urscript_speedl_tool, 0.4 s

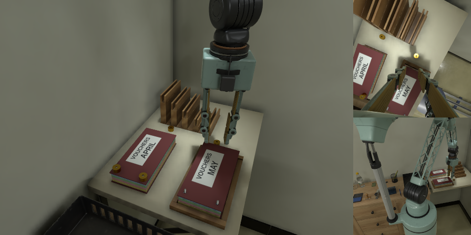R 122 422 531, -1 100 -2, 100 0 -9, 45. Camera 510, 0 57 83, 100 -1 0

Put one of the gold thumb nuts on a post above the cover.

speedl(in_tool([0.121, 0.024, 0.075, 0.00, 0.01, -0.28]), a=5)
rq_move(203)
